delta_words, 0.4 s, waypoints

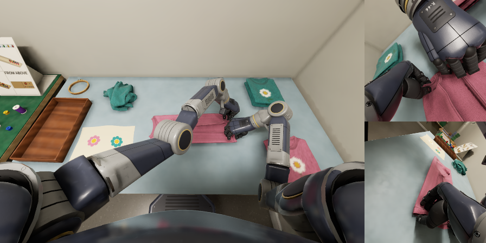R 244 613 290, -8 100 1, -100 -8 0, 22, tips 15 17 125, 21 55 126, 4 52 126, -13 54 121, -28 53 109. L 245 613 409, -3 100 0, -100 -3 0, 1, tips 15 -36 125, 22 -52 126, 4 -52 126, -12 -48 121, -28 -52 110. Base. Head 0 58. Camera 630, 0 85 53, 100 0 0

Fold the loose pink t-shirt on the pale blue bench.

R left 3 down 5 tipleft 1 close 12t500504500i500492499m500495500r500493500l501497500 L left 3 down 5 near 1 tipaway 0 close 1t504466484i497519491m501511494r500500500l500502500 B500500500
